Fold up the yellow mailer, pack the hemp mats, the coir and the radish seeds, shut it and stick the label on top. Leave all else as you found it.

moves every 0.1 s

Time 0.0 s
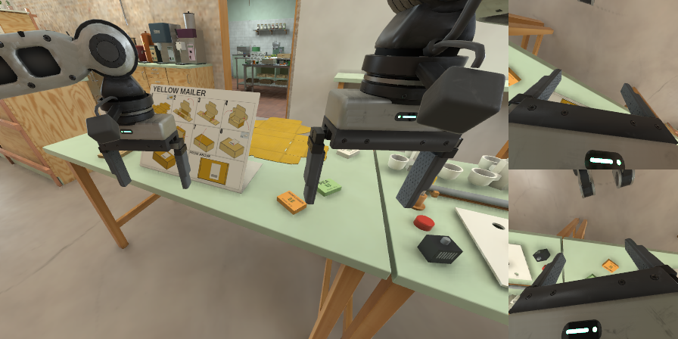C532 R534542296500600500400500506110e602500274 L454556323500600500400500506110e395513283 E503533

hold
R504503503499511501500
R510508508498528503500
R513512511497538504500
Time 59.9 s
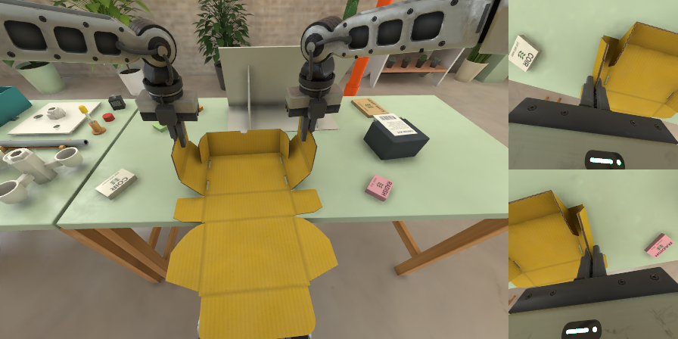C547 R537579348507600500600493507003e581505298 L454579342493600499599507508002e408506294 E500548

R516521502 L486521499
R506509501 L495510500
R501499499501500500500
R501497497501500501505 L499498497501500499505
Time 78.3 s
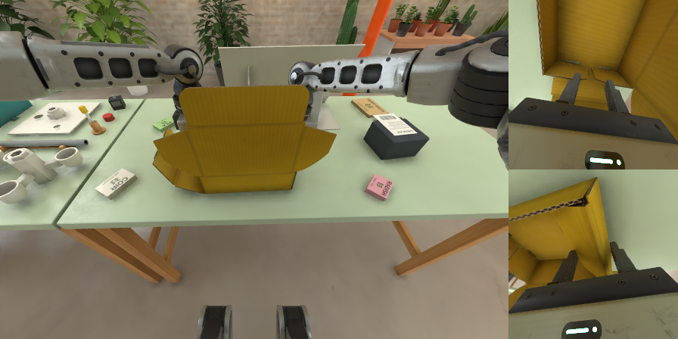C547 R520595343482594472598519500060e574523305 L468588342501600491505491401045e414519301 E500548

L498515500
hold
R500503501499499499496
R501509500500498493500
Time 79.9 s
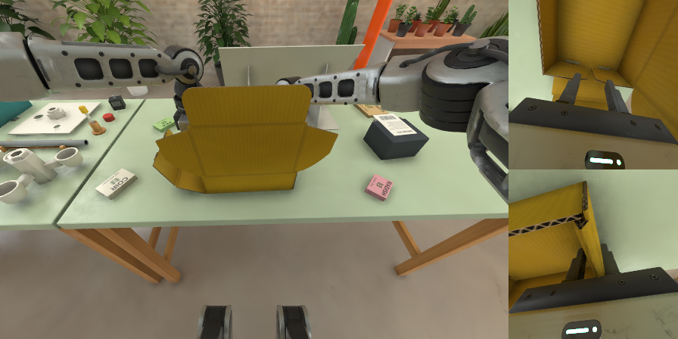C547 R524604342502596471600499506028e566526307 L469588342502600491505491400045e414519301 E500548

R505518496493500501490
R505519496493500500490
R504518496493500500490
R504518496493500501490
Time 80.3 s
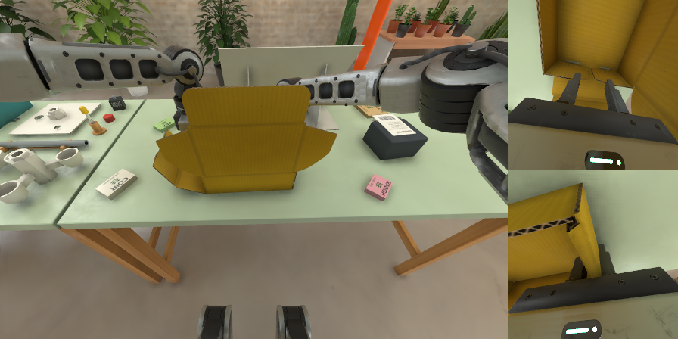C547 R525604343503596472600499506019e566526307 L468588343502600491505491400045e414520302 E500548

R502518495493500501490
R501517495493500500491
R499517495
R498516495
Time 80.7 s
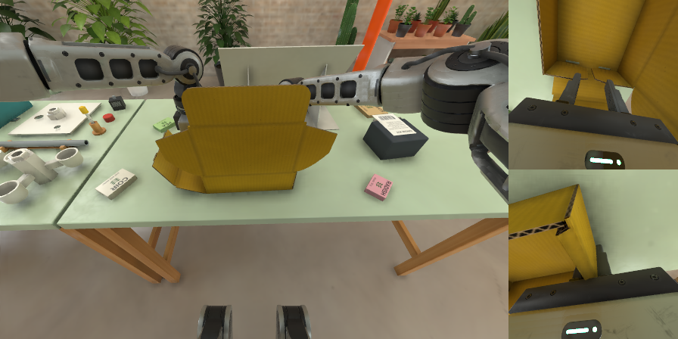C547 R526604343502596471600499506012e566526307 L468588343502600491505491400045e414520302 E500548

R498511495493500500503
R498506495
R498505496
R498506497495500500493
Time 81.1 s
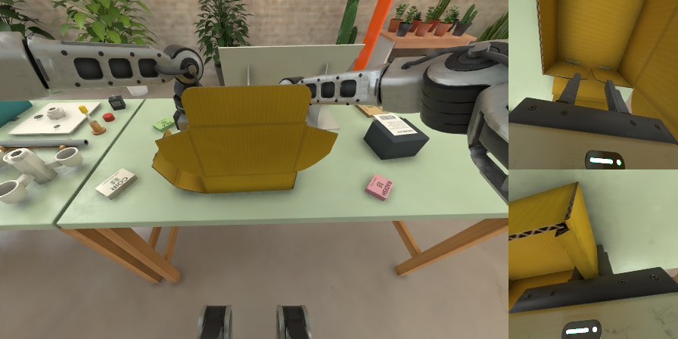C547 R526604342502595469600500505015e566526306 L468587342502600491505491401046e414519301 E500548

hold
R497509497
R496514497
R496519497497500500497
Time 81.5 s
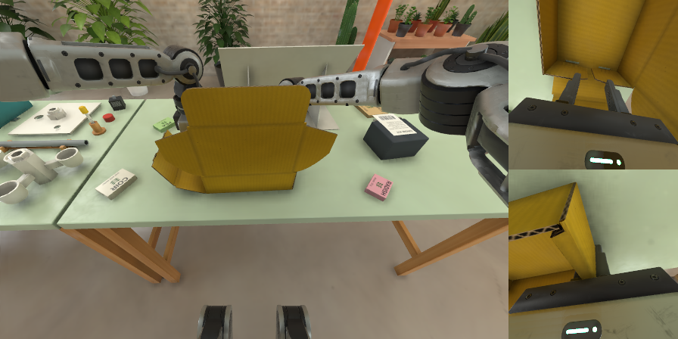C547 R526604342502595469600500505009e566527307 L468588343501600492505491400046e414520302 E500548

R496520497497500500506
hold
hold
hold
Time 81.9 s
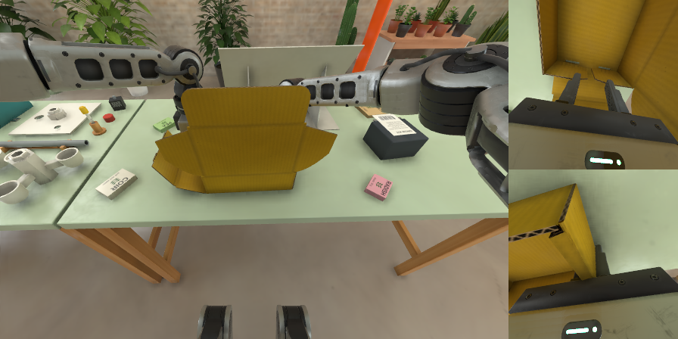C547 R526605342502595470600499505010e566527307 L468588343502600492505491400046e414520302 E500548

hold
hold
hold
R497511497495499501510 L495515500497500501503
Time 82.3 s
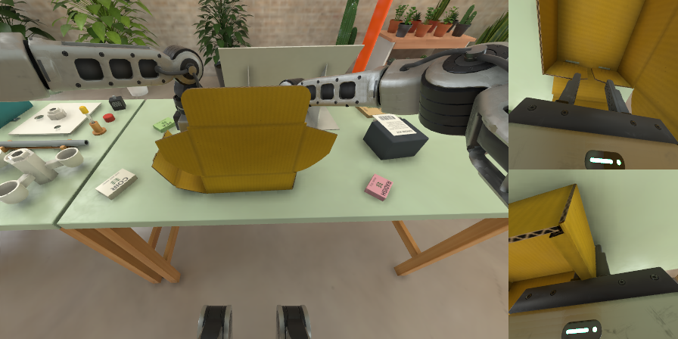C547 R526605342502595470600499505009e566527307 L468588343502600491505491400046e414520302 E500548

R497505497495499501506 L495515499498500501504
R497504497
R498504497496500499492 L496516499
R497506498497500499500
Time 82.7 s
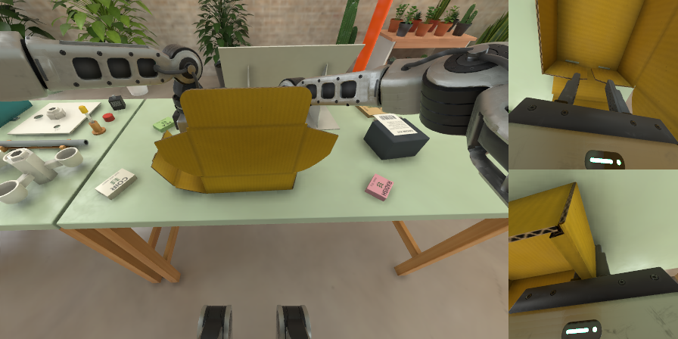C547 R526604342502595468600500505009e566527306 L468587342502600491505491401047e414519301 E500548

R496508498
R496514498
R496518498497500500497
R497520498
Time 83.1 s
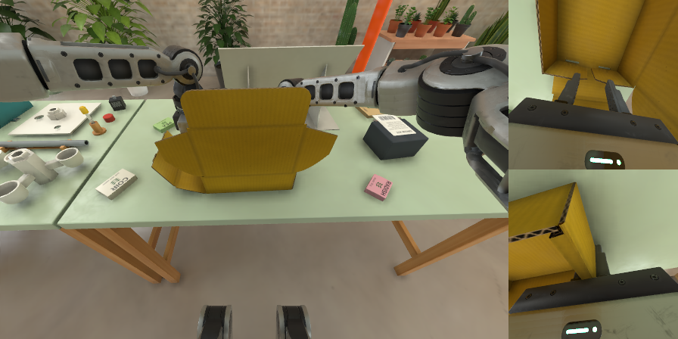C547 R526605342502595468600499505009e566528307 L468588343502600492505492400047e414520302 E500548

hold
hold
R498513498497500501495 L496501501503500502513
R499508498 L494486504508499502500
R500507497 L494473509506496501500e494481493
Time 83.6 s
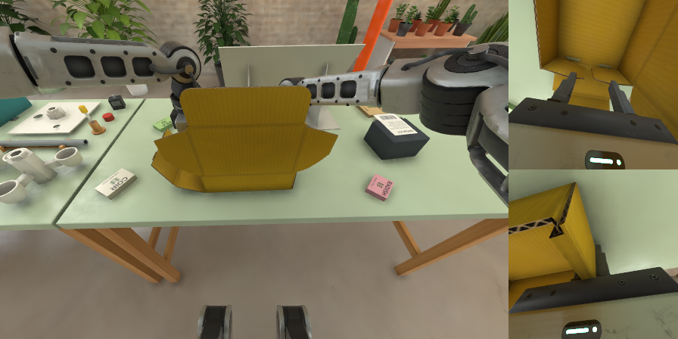C547 R526604341502595468600500504009e567527306 L467585342500600497505497400060e412517299 E500548

L493464510501490500492
R500507497 L485472506495476500500
L477483501491463499483
L475489499490458499500
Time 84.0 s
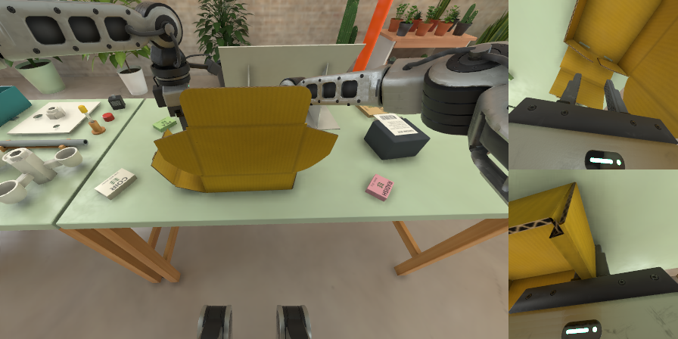C547 R526604341501595468600500504009e567527306 L461572345502600493539492408043e410511297 E500548

L474490498490457499486
L471493497491457500500
L468497495492457502481e482496487
L464502493492457504500
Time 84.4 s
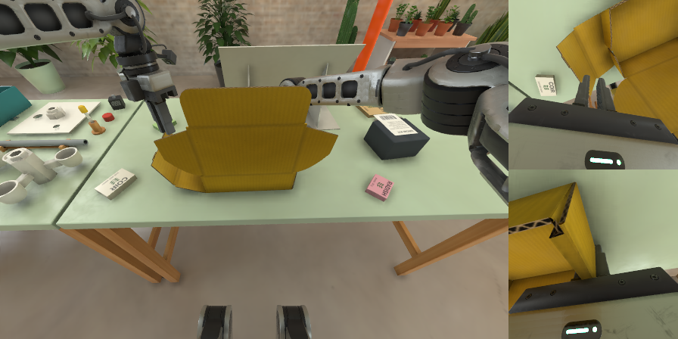C547 R526604341501595468600500504009e567527306 L448569343510598483586483453010e403511292 E500548

L463506491492458504490
L468515492493465500500
L476524494495474496500
L489535497497484490500
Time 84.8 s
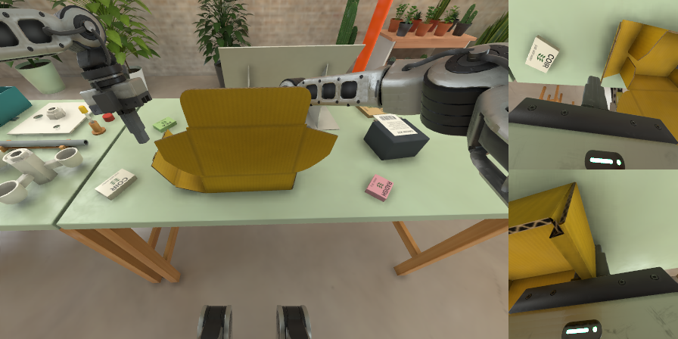C547 R526604341501595468600500504009e567527306 L434575340520596481598480505000e393514285 E500548

L502543500500492484500
L512546502501496480500
L519542502502496479500
L525525502502496481500
